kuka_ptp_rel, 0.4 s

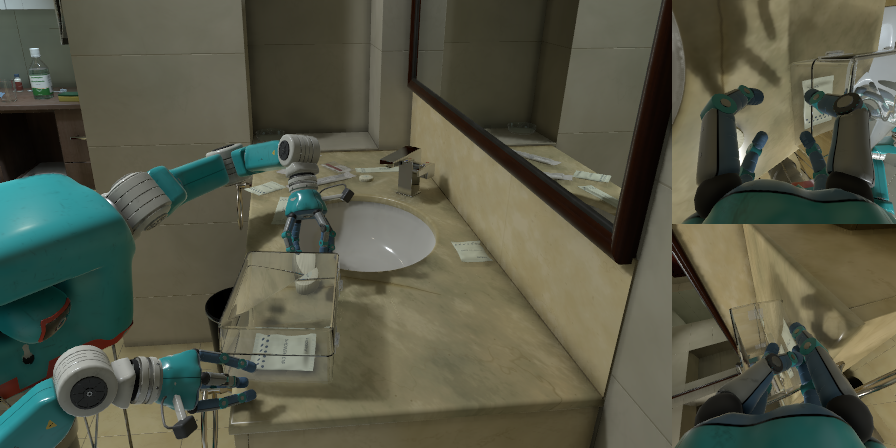R joints 68 18 -40 100 49 -52 -120, 525 130 48, 37 86 -36, -80 10 -59, 0, tips 0 19 112, 18 0 131, 0 23 131, -18 0 131. L joints 142 139 -114 124 -70 77 3, 364 462 71, 45 -34 -82, 86 -10 51, 62, tips 0 38 123, 37 0 123, 0 -38 123, -37 0 123. Torso joints 203. Camera 1040 -292 583, -58 71 -40, 78 63 0

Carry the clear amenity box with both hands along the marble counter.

R: PTP_REL {A1 0.65, A2 -2.64, A3 -1.05, A4 0.06, A5 -3.61, A6 -0.85, A7 2.61}
L: PTP_REL {A1 -6.84, A2 -2.51, A3 -1.69, A4 2.20, A5 -0.96, A6 -9.44, A7 -0.21}
L: GRIP(62.2)
SET_torso({t1 -5.0})
